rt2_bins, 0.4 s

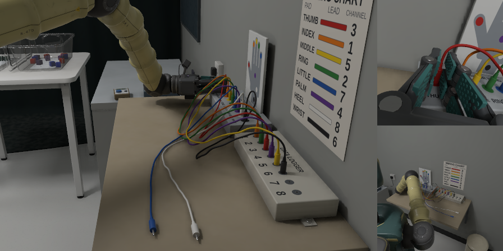R 1016 17 870, 79 -61 1, -61 -79 0, 10. Base. Camera 242 -920 1219, 52 76 -38, 83 -56 0

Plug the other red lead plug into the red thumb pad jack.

0 128 128 129 128 128 130 199 128 128 128
